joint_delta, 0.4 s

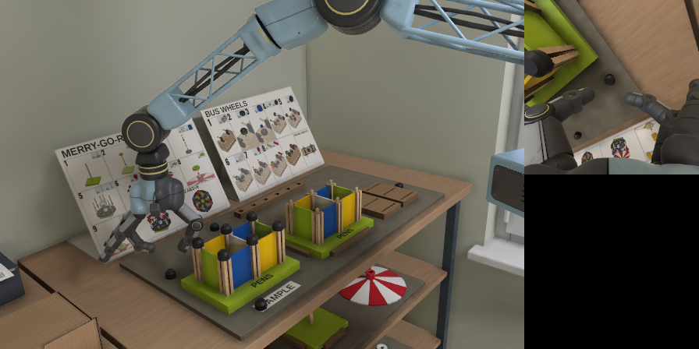R joints -44 70 15 57 -18 55 -13, 623 675 84, 0 -1 -100, 30 95 -1, 47, tips 0 -40 165, 30 125 157, 0 30 160, -30 125 157. Torso joints 619. Camera -377 849 627, 86 -36 -36, -40 -91 -5

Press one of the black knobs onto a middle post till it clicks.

R500514498498498482500480t500506495i500498502m500491496r500498502
